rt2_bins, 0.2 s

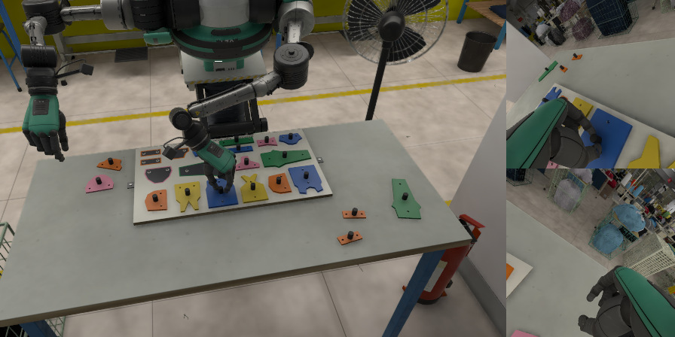R 465 -450 175, 0 0 -100, 100 -8 0, 13, tips 15 27 125, 15 66 125, 7 44 74, -10 40 66, -21 39 60. L 504 -79 21, 0 0 -100, -50 -87 0, 6, tips 15 -32 125, 16 -60 126, 7 -45 63, -10 -43 56, -22 -42 51. Base. Camera 1261 -135 783, -72 14 -68, 19 98 0

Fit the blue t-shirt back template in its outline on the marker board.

0 128 128 128 128 128 128 222 128 128 128 128 128 128 128 128 128 128 128 128 128 128 128 128 128 140 128 128 128 221 128 131 128 127 124 128 128 128 130 128 129 131 128 128 129 128 128 128
